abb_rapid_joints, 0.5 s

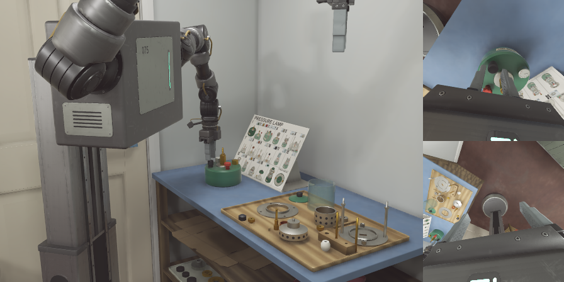R joints 141 -1 -131 70 -74 61 150, 555 -102 607, 0 0 -100, 0 -100 0, 110. L joints 44 102 -127 77 -9 21 69, 27 781 120, 0 0 -100, 18 98 0, 34. Torso joints 892. Base. Camera 580 -1041 639, -28 93 -23, 96 28 -2
T_ROB_R: MoveAbsJ [140.9,-1.3,-131.0,69.9,-73.9,61.1,150.4], vmax, fine, tool0;
T_ROB_R: g_MoveTo 110.0;
T_ROB_L: MoveAbsJ [44.2,102.3,-126.7,77.5,-8.6,20.9,69.2], vmax, fine, tool0;
T_ROB_L: g_MoveTo 33.6;
Set_torso [891.6];
Set_base [0.0,0.0,0.0];

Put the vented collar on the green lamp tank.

T_ROB_R: MoveAbsJ [140.8,-1.6,-131.3,69.5,-73.9,61.4,150.2], vmax, fine, tool0;
T_ROB_L: MoveAbsJ [37.0,111.7,-103.4,90.9,-25.6,16.6,66.5], vmax, fine, tool0;
T_ROB_L: g_MoveTo 73.6;
